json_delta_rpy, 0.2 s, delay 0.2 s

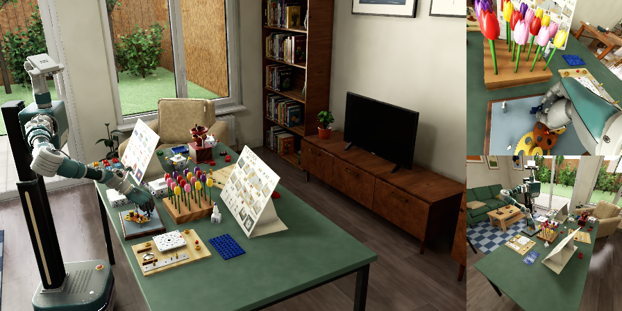R 515 -279 826, 12 24 -96, 93 -37 2, 9, tips 15 29 124, 15 64 125, 6 43 74, -10 40 66, -22 40 58. Base. Camera 783 -2016 1787, 8 92 -38, 99 -10 -4

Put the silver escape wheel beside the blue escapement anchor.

{"arm": {"position": {"x": 1.0, "y": -0.5, "z": 41.5}, "grip": 0.10, "little": {"little_x": 0.6, "little_y": -0.3, "little_z": 1.2}}}
